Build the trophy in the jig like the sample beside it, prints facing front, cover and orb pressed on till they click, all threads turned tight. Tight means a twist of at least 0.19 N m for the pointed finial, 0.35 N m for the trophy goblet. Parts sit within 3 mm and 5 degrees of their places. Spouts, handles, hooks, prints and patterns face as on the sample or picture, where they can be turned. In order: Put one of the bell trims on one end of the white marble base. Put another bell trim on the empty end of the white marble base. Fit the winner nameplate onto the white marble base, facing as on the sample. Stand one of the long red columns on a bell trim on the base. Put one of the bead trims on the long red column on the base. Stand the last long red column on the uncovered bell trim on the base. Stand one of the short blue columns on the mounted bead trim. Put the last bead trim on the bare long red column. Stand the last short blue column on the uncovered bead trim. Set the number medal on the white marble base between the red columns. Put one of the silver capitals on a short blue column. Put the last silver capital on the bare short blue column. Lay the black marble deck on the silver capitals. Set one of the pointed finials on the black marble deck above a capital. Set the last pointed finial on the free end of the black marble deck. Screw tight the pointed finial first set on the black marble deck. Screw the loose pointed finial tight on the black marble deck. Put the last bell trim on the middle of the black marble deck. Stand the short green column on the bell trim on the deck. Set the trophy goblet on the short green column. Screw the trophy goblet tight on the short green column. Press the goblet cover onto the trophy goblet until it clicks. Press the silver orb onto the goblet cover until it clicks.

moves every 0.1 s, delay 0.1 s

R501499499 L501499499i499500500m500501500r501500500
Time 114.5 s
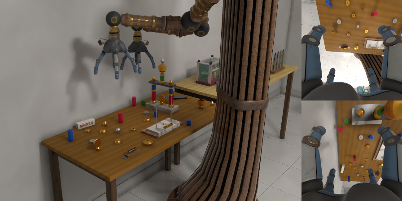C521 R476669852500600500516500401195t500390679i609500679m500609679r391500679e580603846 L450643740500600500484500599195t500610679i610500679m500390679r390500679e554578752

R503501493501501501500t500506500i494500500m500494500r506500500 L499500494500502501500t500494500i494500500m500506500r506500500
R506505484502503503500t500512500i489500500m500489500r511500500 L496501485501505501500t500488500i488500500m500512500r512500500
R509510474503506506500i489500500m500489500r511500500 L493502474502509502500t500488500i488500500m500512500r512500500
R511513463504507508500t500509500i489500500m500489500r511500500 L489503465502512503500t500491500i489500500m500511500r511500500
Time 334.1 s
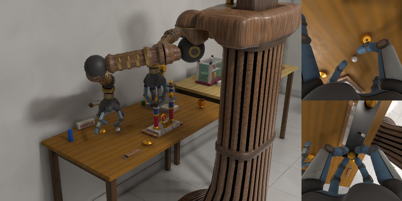C521 R506695762506600507547503412034t500473679i527500679m500527678r473500679e552604845 L437732753500600500411501545049t500534665i646500658m500466664r355500659e438614660

R501499500497453497500e499492500
R502500500497453497500
R502499500497452497500e498493498
R502499500497452497500
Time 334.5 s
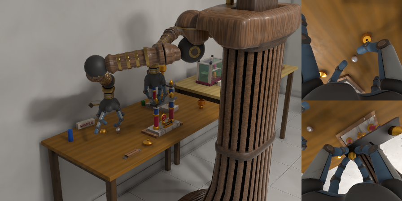C521 R506696762506600507594497465034t500473679i527500679m500527678r473500679e551600845 L437732753500600500411500545049t500534665i646500658m500466664r355500659e438615660

R501499500497453497500
R501500500497453497500t500502500i499500500m500499500r502500500e498495498
R501499500497456497500t500504500i496500500m500496500r505500500
R501499500497461497500t500504500
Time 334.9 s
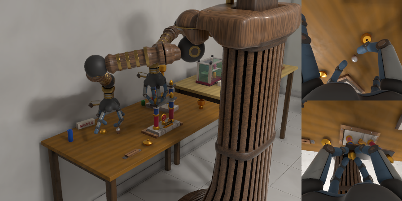C521 R506696762506600507593492536034t500474679i527500679m500527678r473500679e550597844 L437732753500600500411500545049t500534665i646500658m500466664r355500659e438614660

R502499500498476498500t500505500i496500500m500496500r505500500
R502499501499491499500t500504500i495500500m500496500r506500499
R502500501500499500500t500505500i495500500m500496500r506500500
R502500500t500499500i501500500m501495500r501500500
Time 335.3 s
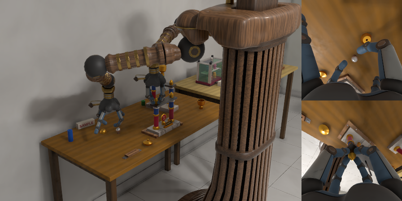C521 R506695762506600507572490568026t500478679i523500679m500523679r478500679e550597844 L437732753500600500411500545049t500534665i646500658m500466664r355500659e438614660

Rt500503498i496500497m501496498r505500497e499497499
Rt500506496i491500495m500492495r509500495 L501499500
Rt500509495i488500494m500491494r511500494
R501499500500502500500t500508496r510500495
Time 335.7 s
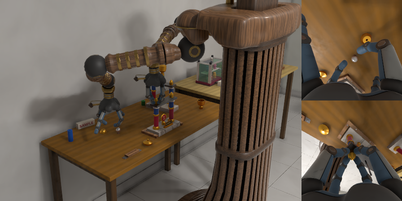C521 R506695762506600507572490568023t500478679i522500679m500521679r480500679e550596844 L437732753500600500411500545049t500534665i646500658m500466664r355500659e438614660

R501499500501515501500
R501499500502532503500i490500495
R502499500503542504500e502506502
R502499500503545503500
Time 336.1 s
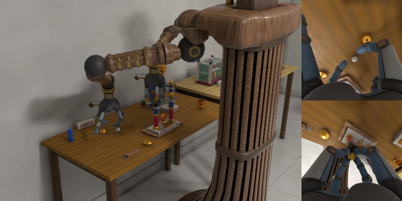C521 R506696762506600507587491549022t500479678i522500678m499521678r480500679e551597844 L437732753500600500411500545049t500534665i646500658m500466664r355500659e438614660

R501499500503546503500e500504500
R501499500503547503500
R502499500504547504500
R502499501504547504500e502507502
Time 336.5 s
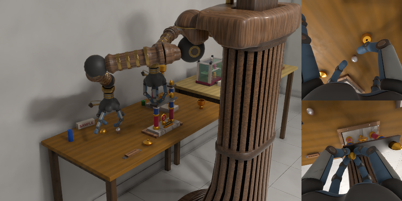C521 R506696762506600507598495481022t500479679i522500679m500521678r480500678e551599845 L437732753500600500411500545049t500534665i646500658m500466664r355500659e438614660

R502499501503547503500
R502499500503547503500e501505501
R502499500504547503500m501493497
R502499500504547503500
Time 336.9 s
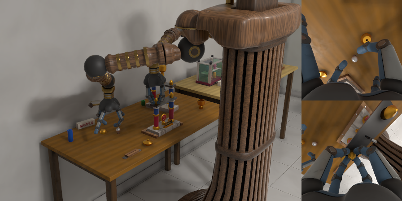C521 R506696762506600507568501426022t500479679i522500679m499520677r480500678e552603846 L437732753500600500411500545049t500534665i646500658m500466664r355500659e438614660

R502499500503547503500e502509501
R502499500503547503500
R502499500504546503500e500508499
R502499500504546503500
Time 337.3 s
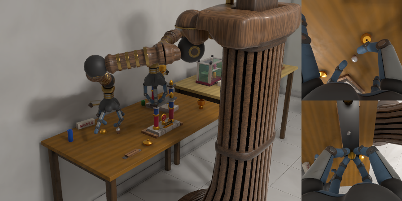C521 R506696762506600507493507400022t500479679i522499678m500520677r480500678e553606846 L437732753500600500411500545049t500534665i646500658m500466664r355500659e438614660

R502499500503547503500e502508501
R503498500503547503500
R503498500504547503500
R502499500504547503500e501511499
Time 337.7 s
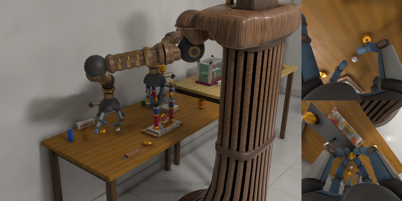C521 R506696762506600507429509430022t500479679i521500678m499520677r480500679e554610846 L437732753500600500411501545049t500534665i646500658m500466664r355500659e438614660

R502499500503547503500t500508496i491499496m501494498r510499495
R502498500503547503500e502509500
R502498500503547503500
R501499500503546503500
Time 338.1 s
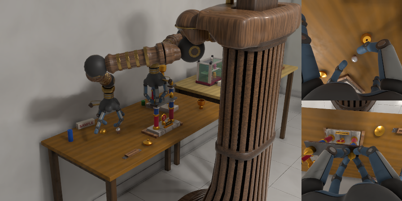C521 R506696762506600507400506495022t500479679i521500678m499521678r479500679e555615846 L437732753500600500411500545049t500534665i646500658m500466664r355500659e438614660

R501499500503546503500e501510498
R501498500504547503500t500508496i491498496r511500494
R502499500504547503500
R501499500503547503500e503514498
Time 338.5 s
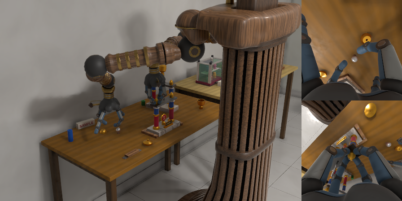C521 R506696762506600507421500562022t500479679i521500678m499521678r479499679e556620846 L437732753500600500411500545049t500534665i646500658m500466664r355500659e438614660

R501498500503546503500i492498496
R501498500503541503500t500504498i496499498m501497498r505500497e502511498
R501499500502533503500t500499500i500501500m500500499r499500500
R501499500501511501500i501500500m500501500
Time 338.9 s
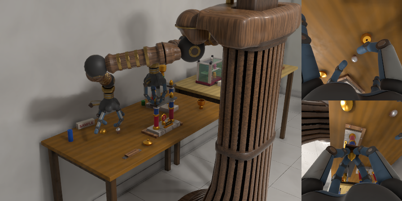C521 R506696762506600507478495597022t500479679i521500678m499521678r479500679e557627845 L437732753500600500411500545049t500534665i646500658m500466664r355500659e438614660

R501499500500482499500t500498500i502500500m500501500r499500500
R501499500498463497500t500498500i502499500m500502500r498500500e495486501
R502499500497455497500t500497500i504499500m500504500r497500500
R502499500497452497500t500496500i503500500r496500499e497485502
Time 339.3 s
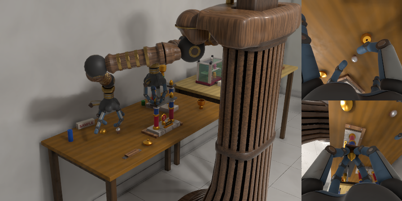C521 R506696762506600507463495593026t500477679i523500678m499523678r477499680e557625845 L437732753500600500411500545049t500534665i646500658m500466664r355500659e438614660

R502499500497452497500r496500499
R501499500497453496500m501501501e496485501
R501499500497453496500i501500500m501501500r499501500
R501499500497452497500i501500501m501501500
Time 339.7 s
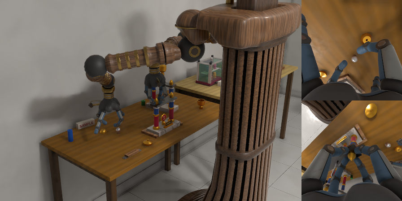C521 R506696762506600507415501552033t500473679i525500678m499526678r473499679e555618846 L437732753500600500411500545049t500534665i646500658m500466664r355500659e438614660

R502500500497452497500e498488501
R502500500497453496500
R501499500497453496500i501500500
R501499500497453497500e497489499
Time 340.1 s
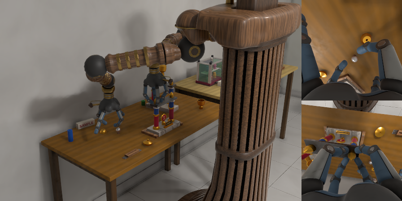C521 R506696762506600508404508473034t500473679i527500679m500527678r473500679e554613846 L437732753500600500411500545049t500534665i646500658m500466664r355500659e438614660

R502499500497452497500
R502499500497452497500
R501499500497453496500e498491500
R501499500497453496500
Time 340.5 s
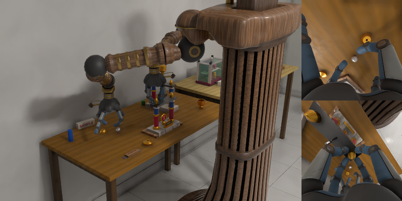C521 R506696762506600507447509416034t500473679i527500679m500527679r473500679e553609846 L437732753500600500411500545049t500534665i646500658m500466664r355500659e438614660

R501499500497453497500e497490498
R502499500497452497500
R502499500497452497500
R501500500497453497500e498492499
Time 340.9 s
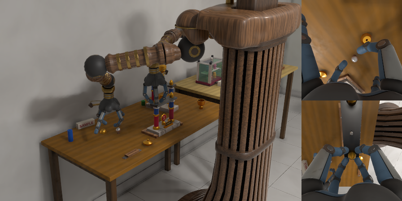C521 R506695762506600508517506402034t500473679i527500679m500527679r473500679e552604845 L437732753500600500411500545049t500534665i646500658m500466664r355500659e438614660

R501499500497453497500
R502499500497453497500
R502499500497452496500e499493500
R501499501497452496500
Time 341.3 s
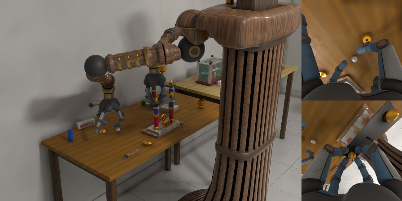C521 R506695762506600507572501431034t500473679i527500679m500527679r473500679e551602845 L437732753500600500411501545049t500534665i646500658m500466664r355500659e438614660

R501499500497453497500e498494498
R502500500497453497500
R502499500497452497500e500493501
R501499500496453497500t500504500i496500500m500497500r504500500
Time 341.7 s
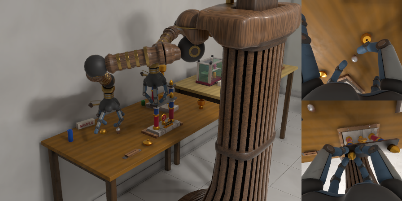C521 R506696762506599508600493506034t500473679i527500679m500527679r473500679e551598844 L437732753500600500411500545049t500534665i646500658m500466664r355500659e438614660

R501499500497457497500t500505500i495500500m500496500r505500500
R502500500498465497500t500505500i495500500m500496500r505500500e498496498
R502500500499481499500t500505500i494500500m500495500r505500500
Rt500501500i495500500m500495500r505500500
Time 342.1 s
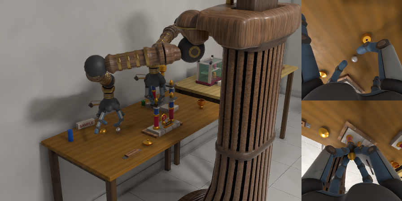C521 R506696762506600508575490565027t500477679i523500679m500524679r477500679e550596844 L437732753500600500411500545049t500534665i646500658m500466664r355500659e438614660

Ri499500499m500498500r500500499
Rt500504498i495500497m500496498r505500497
R501500500500505500500t500508496i491500494m500492495r510500494
R501499500501520501500t500509495i489500494m500491494r512500494
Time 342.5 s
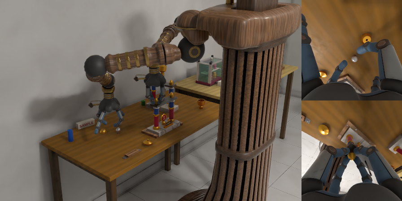C521 R506696762506600507572491568025t500478680i522500679m500522679r477500679e550595844 L437732753500600500411500545049t500534665i646500658m500466664r355500659e438614660

R502499500502535503500t500508496m500491495
R502499500503543504500e501504501
R502498500503546503500r510498496
R501498500503547503500i490501495m498491496
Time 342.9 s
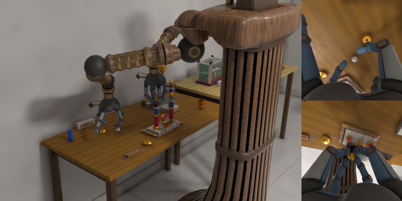C521 R506696762506600507595492529023t500479679i521499678m501521678r479501678e551598845 L437732753500600500411501545049t500534665i646500658m500466664r355500659e438614660

R501498500503547503500e501505501
R501498500503547504500
R501499500504547504500
R502499500504547503500e500506500
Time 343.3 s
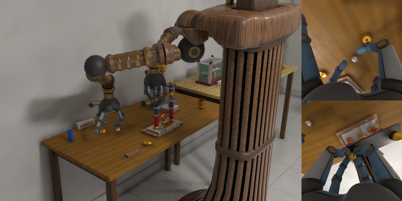C521 R506696762506600507591497458023t500479679i522499679m501521678r479501679e551600845 L437732753500600500411500545049t500534665i646500658m500466664r355500659e438615660

R502498500503547503500
R501499500503547503500i489502494m497492496r509497495
R501498500504547503500e501507501
R502498500504547503500
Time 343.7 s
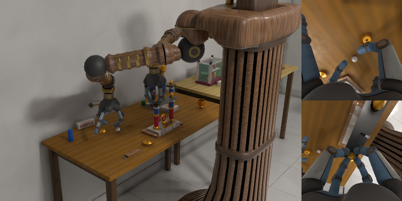C521 R506696762506600506541503409022t500479679i522499679m501521678r480501678e552604846 L437732753500600500411501545049t500534665i646500658m500466664r355500659e438614660

R501499500504546503500e501506501
R501498500503546503500
R501498500504547503500e501506501
R501498500504547503500m498494497
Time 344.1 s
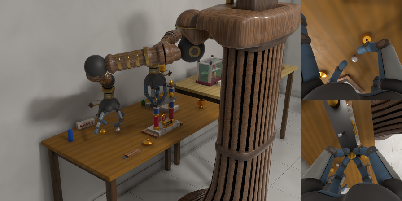C521 R506696762506600506471508405022t500478679i521499679m500520677r479500678e553607846 L437732753500600500411500545049t500534665i646500658m500466664r355500659e438614660

R501498500504547504500
R502498500503547504500e502508500
R502498501503547503500
R501498501503547503500t500509495i491502496r510498495
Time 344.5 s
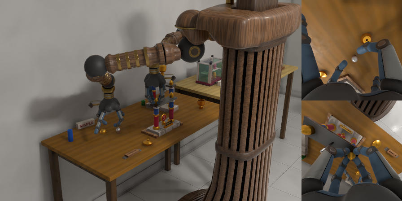C521 R506696762506600507415508449023t500478679i521499678m499521677r478500679e554611846 L437732753500600500411500545049t500534665i646500658m500466664r355500659e438614660

R501498500504547503500e501511499
R502498500504547503500
R501498500503547503500e502511499
R501498501503546503500
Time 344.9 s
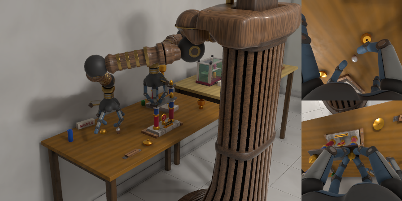C521 R506696762506600507402505518023t500479679i520500678m499521677r478500679e555617846 L437732753500600500411500545049t500534665i646500658m500466664r355500659e438614660

R502498501503546503500e502510499
R502498500504547503500i491500496m501493497r512498494
R502498500504547503500
R502498500503545503500t500506497i493500497m501494498r509499496e503513498
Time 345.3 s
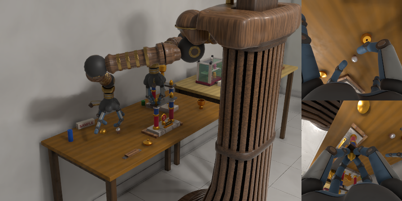C521 R506696762506600507438499578023t500479679i520500678m499522678r478499679e556622845 L437732753500600500411500545049t500534665i646500658m500466664r355500659e438614660

R502498500503538503500t500502499i497500499m500497499r503499499
R502498500502528502500t500499500i500501500m499500500r499500500
R502499500500503500500t500499500i501501500m499501500r498500500e500500500
R502499500499475498500t500498500i502501500m499502499r498500500e497489502
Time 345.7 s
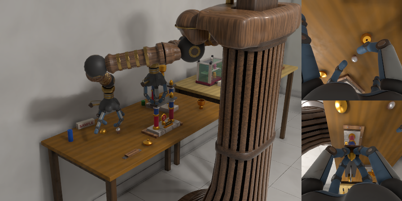C521 R506696762506600507491494599024t500478679i521500679m500522679r478500680e558627845 L437732753500600500411500545049t500534665i646500658m500466664r355500659e438614660

R502499500498459497500t500498500i502500499m500502499r497500500
R502499500497454497500t500497499i503500499m500504499r496500499e497486502
R501499500497453497500t500497500m500503500r497500500
R501499500497452497500m500501500r498500500e497487501
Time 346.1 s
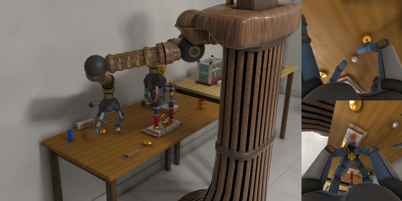C521 R506695762506600507442498582029t500476679i524501678m499525678r475499679e556622845 L437732753500600500411501545049t500534665i646500658m500466664r355500659e438614660

R501500500497452497500i502499501m501500501
R501499500497453496500t500499500m501500501e497487501
R501499500497453496500m501501501
R501499500497452497500e498488501
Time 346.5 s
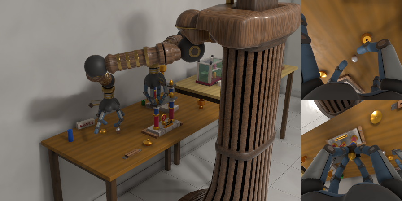C521 R506696762506600508403504522033t500474679i526500679m500526678r473499679e555616846 L437732753500600500411500545049t500534665i646500658m500466664r355500659e438614660

R502500500497452497500
R502499500497453496500e498488501
R502499500497453496500
R501499500497453497500
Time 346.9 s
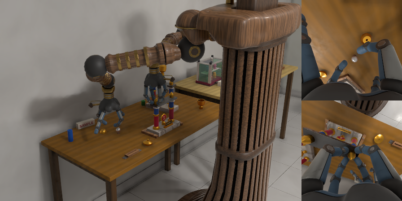C521 R507696762506600507413509451034t500473679i526500679m500527679r473499679e553611846 L437732753500600500411500545049t500534665i646500658m500466664r355500659e438614660

R501499500497453497500e498492499
R501499500497452496500
R501499500497452496500e498490500
R502500500497453497500
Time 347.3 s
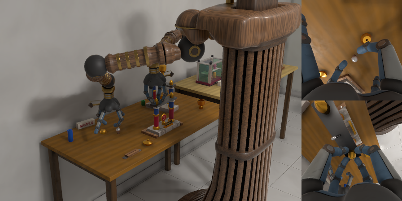C521 R506695762506600508460509409034t500473679i526500679m500527679r473499679e553607846 L437732753500600500411500545049t500534665i646500658m500466664r355500659e438614660

R502499500497453497500e498491499
R502499500497452497500
R501499500497452497500e498491499
R501499500497453497500
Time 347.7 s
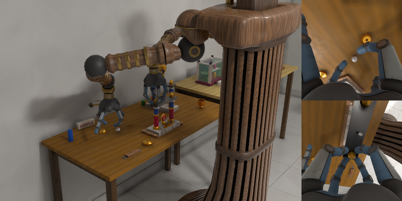C521 R506695762506600508540504408034t500473679i526500679m500527679r473499679e552603845 L437732753500600500411500545049t500534665i646500658m500466664r355500659e438614660

R501499500497453496500
R502499500497453496500e499493500
R502499500497453497500
R501499500497452497500e499495499
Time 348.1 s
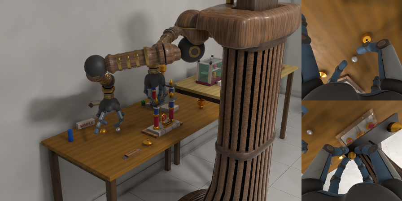C521 R506695762507599508591497458034t500473679i526500679m500527679r473499679e551600845 L437732753500600500411500545049t500534665i646500658m500466664r355500659e438614660

R501499500496452497500
R501500500496453497500e499494500
R502500500497455497500t500505500i495500500m500495500r506501500
R502499500498458497500
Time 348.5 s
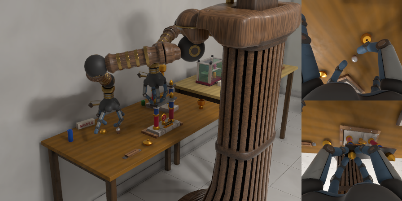C521 R506696762506600507595492529034t500473679i526500679m500527679r473499679e550597844 L437732753500600500411501545049t500534665i646500658m500466664r355500659e438614660

R502499500498469498500t500505500i495500500m500495500
R501499500499485499500t500505500i495500500m500495500r506500500
R501499500t500505500i499500500m500494500r506500500
Rt500502499i496500498m500497498r504500498
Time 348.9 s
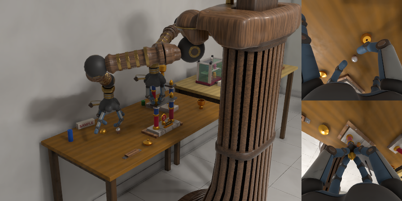C521 R506695762506600507572490569025t500478679i522500679m500523679r478500680e550596844 L437732753500600500411500545049t500534665i646500658m500466664r355500659e438614660

Rt500504497i492500495m500492495r508500495
R501500500500510501500t500506495i489499494m500490493r510500493e501500501
R501500500501526502500t500505497i492499496m500492496r508500495
R502499500503539503500
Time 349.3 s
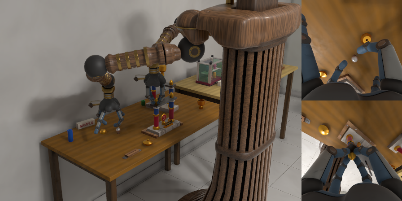C521 R506696762506600507576490564022t500479679i521500679m500521679r480500679e550596844 L437732753500600500411501545049t500534665i646500658m500466664r355500659e438614660

R501498500503545504500i491500496m500491496r509500496e501503501
R501499500503546504500t500506497i490501495m500490495r510500495
R501499500503546503500
R501499500503547503500e501506501
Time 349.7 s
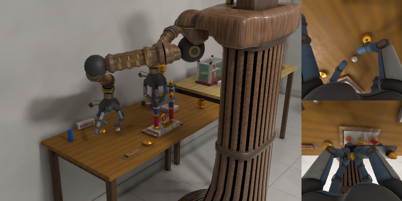C521 R506696762506600507600494506022t500479679i521500679m500521679r480500679e551598845 L437732753500600500411500545049t500534665i646500658m500466664r355500659e438614660

R501499500503547504500
R502498500503547504500
R502498500503547503500e501508500
R501499500504547503500
